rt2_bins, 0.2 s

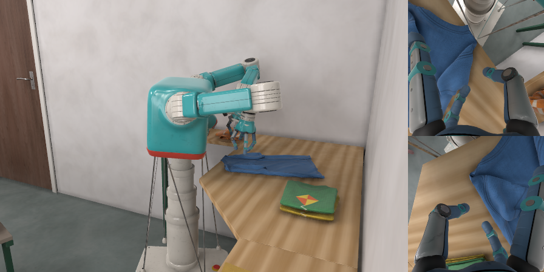R 277 -123 119, -14 0 -99, 99 6 -14, 34, tips 0 -23 123, 97 0 108, 0 24 123, -96 0 108. L 262 98 117, -13 1 -99, -96 25 13, 34, tips 0 24 123, 92 0 112, 0 -23 123, -97 0 108. Base. Camera 197 -1480 564, -6 96 -28, 100 6 0

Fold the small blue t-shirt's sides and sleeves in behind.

0 143 120 142 127 119 152 184 128 128 128 128 128 128 128 128 128 128 128 128 136 131 143 127 118 134 187 128 128 128 128 128 128 128 128 128 128 128 128 128 128 128
